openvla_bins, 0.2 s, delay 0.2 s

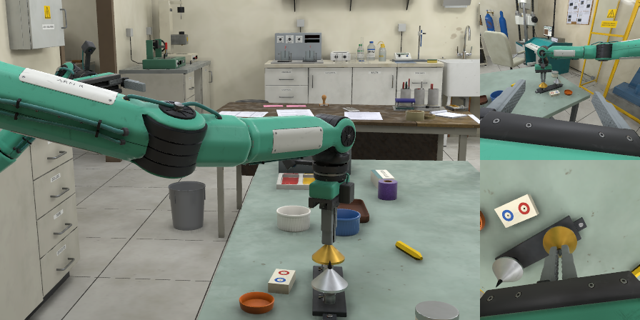R 176 153 1246, 1 98 22, 45 -20 87, 7. L -280 -160 1475, 72 21 -66, -70 25 -67, 110. Camera 509, -1 -98 -22

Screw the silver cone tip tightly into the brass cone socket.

128 128 128 129 209 146 9 128 128 128 128 128 128 255
